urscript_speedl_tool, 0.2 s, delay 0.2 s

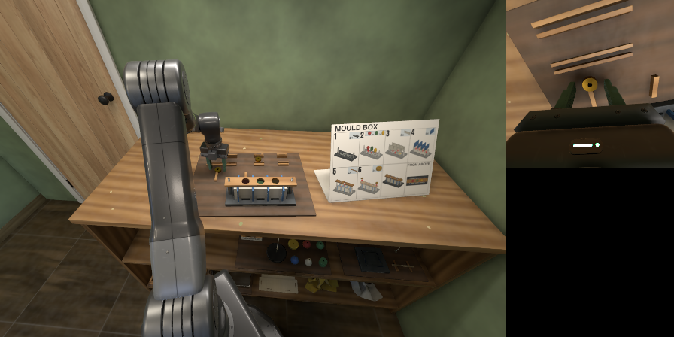R -158 605 679, 0 100 0, 99 0 -14, 54. Base. Head -34 42. Camera 1489, 0 67 74, 100 0 0

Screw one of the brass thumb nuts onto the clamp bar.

speedl(in_tool([-0.001, 0.001, 0.003, 0.00, 0.00, 0.00]), a=5)
rq_move(147)
set_base([0.000, 0.000, 0.00])
set_head([0.00, 0.00])
